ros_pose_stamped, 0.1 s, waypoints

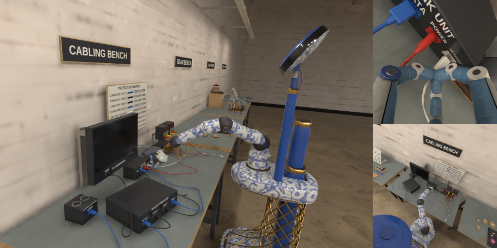R 728 249 43, 62 -1 -79, 30 -92 25, 0, tips 0 -8 134, 5 4 131, -7 7 134. Base. Camera 97 1527 702, 30 -92 -24, -95 -32 6
pose: {position: {x: 0.7275, y: 0.2487, z: 0.0431}, orientation: {x: 0.926, y: 0.188, z: 0.320, w: 0.069}}
gripper: {position: 0.0000}
thumb: {thumb_x: 0.0000, thumb_y: -0.0079, thumb_z: 0.1339}
index: {index_x: 0.0047, index_y: 0.0035, index_z: 0.1311}
middle: {middle_x: -0.0074, middle_y: 0.0067, middle_z: 0.1345}
base: {forward: 0.0000, left: 0.0000, turn_left: 0.000}

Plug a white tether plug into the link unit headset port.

pose: {position: {x: 0.7384, y: 0.2470, z: 0.0433}, orientation: {x: 0.925, y: 0.190, z: 0.321, w: 0.076}}
gripper: {position: 0.0260}
thumb: {thumb_x: 0.0000, thumb_y: 0.0160, thumb_z: 0.1109}
index: {index_x: -0.0203, index_y: -0.0116, index_z: 0.1012}
middle: {middle_x: 0.0207, middle_y: -0.0124, middle_z: 0.0985}
base: {forward: 0.0003, left: 0.0000, turn_left: -0.001}
